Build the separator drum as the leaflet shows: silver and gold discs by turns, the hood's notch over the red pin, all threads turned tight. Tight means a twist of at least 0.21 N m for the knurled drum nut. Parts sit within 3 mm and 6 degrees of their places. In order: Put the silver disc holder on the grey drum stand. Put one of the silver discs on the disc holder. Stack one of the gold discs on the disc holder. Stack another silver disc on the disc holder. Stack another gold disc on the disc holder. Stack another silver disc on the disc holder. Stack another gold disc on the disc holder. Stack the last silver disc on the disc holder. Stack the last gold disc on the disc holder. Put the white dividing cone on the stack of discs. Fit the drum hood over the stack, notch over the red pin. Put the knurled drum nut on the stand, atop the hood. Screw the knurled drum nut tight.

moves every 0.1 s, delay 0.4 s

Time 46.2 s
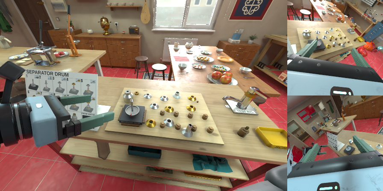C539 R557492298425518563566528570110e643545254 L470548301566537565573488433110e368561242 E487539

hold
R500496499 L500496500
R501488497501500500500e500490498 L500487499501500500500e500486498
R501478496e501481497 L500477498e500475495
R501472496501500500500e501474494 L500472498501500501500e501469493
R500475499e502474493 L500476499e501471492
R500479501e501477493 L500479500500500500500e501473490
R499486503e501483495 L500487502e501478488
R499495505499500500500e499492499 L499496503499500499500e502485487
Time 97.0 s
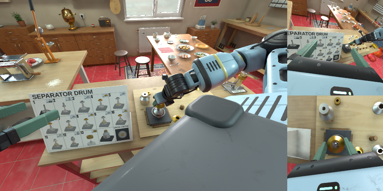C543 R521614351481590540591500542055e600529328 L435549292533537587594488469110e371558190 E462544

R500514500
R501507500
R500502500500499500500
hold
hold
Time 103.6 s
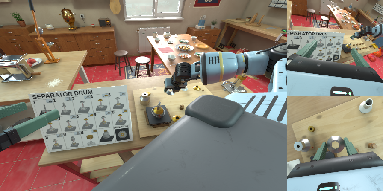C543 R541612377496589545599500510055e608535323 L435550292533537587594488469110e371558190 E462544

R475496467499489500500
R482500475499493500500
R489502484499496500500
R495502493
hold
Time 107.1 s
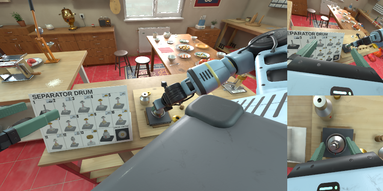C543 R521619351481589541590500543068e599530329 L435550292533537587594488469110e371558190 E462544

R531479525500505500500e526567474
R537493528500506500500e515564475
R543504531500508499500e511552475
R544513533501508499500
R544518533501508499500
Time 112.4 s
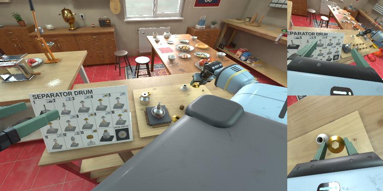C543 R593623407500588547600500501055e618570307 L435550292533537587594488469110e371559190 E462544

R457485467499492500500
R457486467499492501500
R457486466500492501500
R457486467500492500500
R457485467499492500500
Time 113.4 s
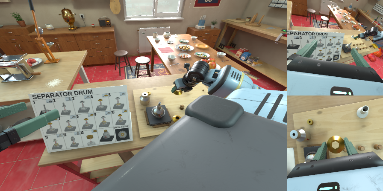C543 R547607371486588545596500530055e619567306 L435549292533537587594488469110e371558190 E462544

R474499479500496501500e472438523
R478502482499497501500e473461518
R484503488
R491502494
R497500498500499500500
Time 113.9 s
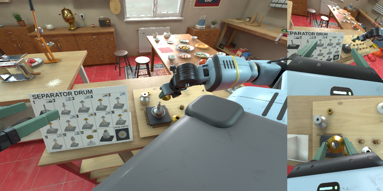C543 R529603357482588544592499539055e613539319 L435549292533537587594488469110e371558190 E462544

hold
hold
hold
R500504501
R500510501
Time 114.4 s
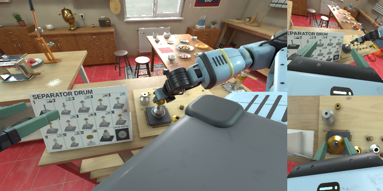C543 R521604351480589542591500542055e604527325 L435550292533537587594488469110e371558190 E462544

R501518501
R501523501
R500524500
R499521500
R500519500
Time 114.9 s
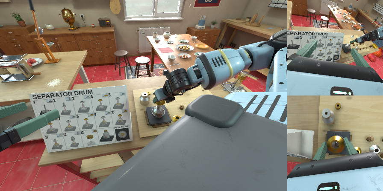C543 R521606351480589542591500542055e603527326 L435550292533537587594488469110e371558190 E462544

R501518500
R501515500
R500511500
R500506500
hold
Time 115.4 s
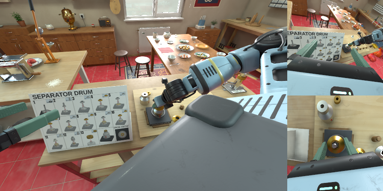C543 R521617352480589542591500542055e598529330 L435550292533537587595488469110e371558190 E462544

hold
R500500500500500500513
hold
hold
hold
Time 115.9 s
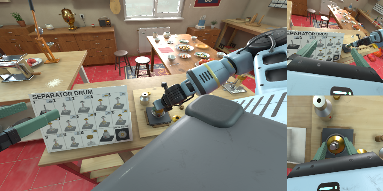C543 R521622351480589542591500542055e596530331 L435550292533537587594488469110e371558190 E462544

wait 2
R500495500
R501487500
R503475500500501499500
R507467501499502499500
R516465501497503499500e537522476
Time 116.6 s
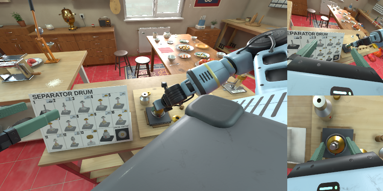C543 R521622351480589542591500542068e596530331 L435550292533537587594488469110e371558190 E462544

R524468501496503499500e544550469
R530479501495503498500e539567465
R535492501494504498500e526568466
R537500502494505497500e518559467
R544509502493506496500e514547465
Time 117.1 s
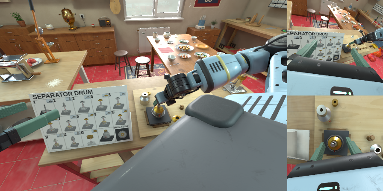C543 R526607352483590540592500539068e612540320 L435550292533537587594488469110e371559190 E462544

R548515502492506497500e512539463
R551520502492506497500
R550521502492506497500
R546524502493506497500
R541530502494505497500
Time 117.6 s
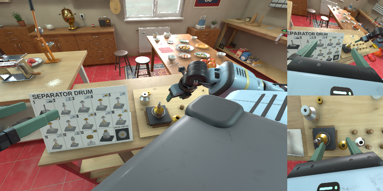C543 R546605352489595531595501532068e622569301 L435549292533537587594488469110e371558190 E462544

R531533502496504498500
R522532502498503499500
R513525501499501499500
R506517500
R502508500
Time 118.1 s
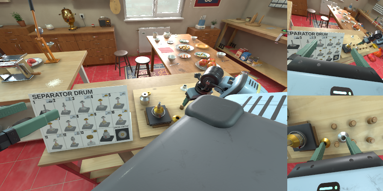C543 R570618353495598519597500523068e625578286 L435549292533537587594488469110e371558190 E462544

hold
hold
hold
hold
R500505500
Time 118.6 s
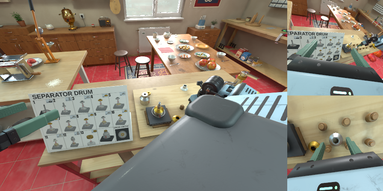C543 R575628353496598517598500521068e625580283 L435549292533537587594488469110e371558190 E462544

R500512500
R500519501500501500500
R500523501
R500520501
R500514501
R500507501
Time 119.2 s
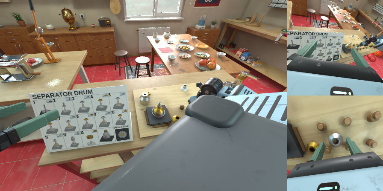C543 R575633353497598517598500521068e624581283 L435549292533537587594488469110e371558190 E462544

hold
hold
hold
hold
R500500500500500500481
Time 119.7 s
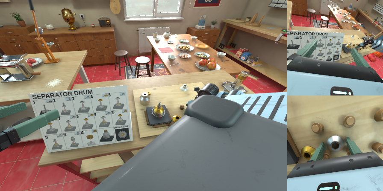C543 R575639354497598517598500520068e624582283 L435549292533537587594488469110e371558190 E462544

hold
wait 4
R500494500500500500490
R499486500
R498473500
R496463500
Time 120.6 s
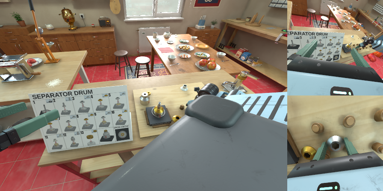C543 R575639354497598517598500520055e624582283 L435549292533537587594488469110e371558190 E462544

R482461499499497500500
R466464499500495500500
R457469498500494500500e494477537
R453473498500493500500
R452474498500493500500
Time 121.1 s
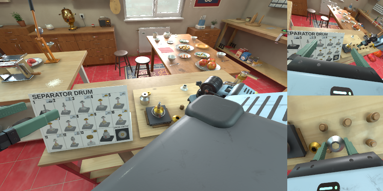C543 R572624354496598517598500522055e624579287 L435549292533537587594488469110e371558190 E462544

R453475498500493501500
R458480498499494501500
R465485498499496501500
R469488499500497501500
R465492499500496501500e463429528
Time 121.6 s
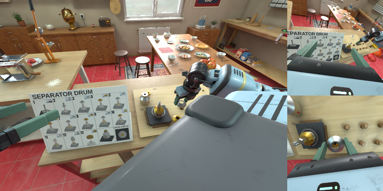C543 R547609353495598517594499534055e619561309 L435549292533537587595488469110e371558190 E462544

R459496498500496500500e454441528
R463499498500497501500e460464521
R475501499500498501500
R489501500
hold
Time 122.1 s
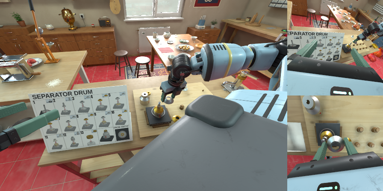C543 R528604352494599516591499540055e602525326 L435549292533537587595488469110e371558190 E462544

hold
hold
R499500500
hold
R500500500
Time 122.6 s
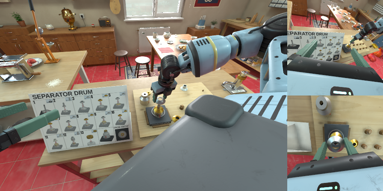C543 R521605351493598516591500542055e595520329 L435550292533537587594488469110e371558190 E462544

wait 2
R500505500
R500512500
R500520500
R499527500
R500527500
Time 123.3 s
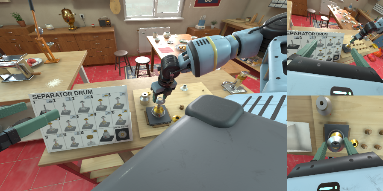C543 R521605352493598516591500542055e595520329 L435550292533537587594488469110e371558190 E462544

R500523500
R500519500
R500515500
R500509500
hold
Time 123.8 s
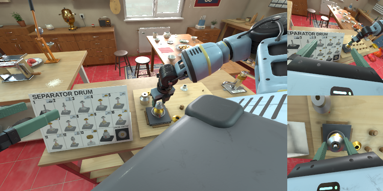C543 R521615351493599516591500542055e591522332 L435550292533537587595488470110e371558190 E462544

R500501500
hold
R500500500500500500513
hold
hold
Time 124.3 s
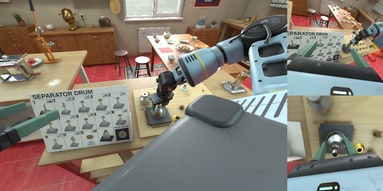C543 R521622351493598516591500542055e588524334 L435550292533537587594488469110e371558190 E462544

hold
hold
hold
R501494499500498500500
R503489499501496500500
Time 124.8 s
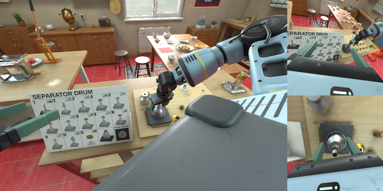C543 R521622351493598516591500542068e588524334 L435550292533537587594488469110e371558190 E462544

R508488498501491501500
R513491498502486501500
R516496497502483501500
R516501496502482501500
R516504496502482502500
R516505496502482502500
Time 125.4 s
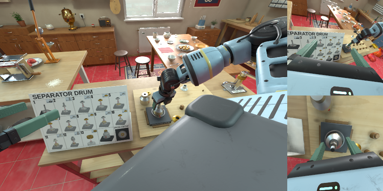C543 R524618351490598516585500553068e596525330 L435550292533537587594488469110e371558190 E462544

R515506495501482502500
R514506495501481502500e530570466
R515507495501482502500
R519508494501482502500
R519508495502482502500
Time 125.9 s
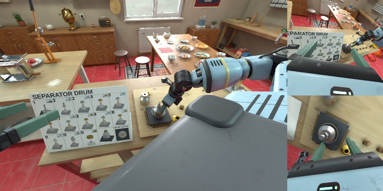C543 R533619349481597515562500578068e614544318 L435550292533537587594488469110e371558190 E462544

R520509495502482502500
R522512494501482502500
R523514493500483502500
R519512495500487501500
R513508497501492501500
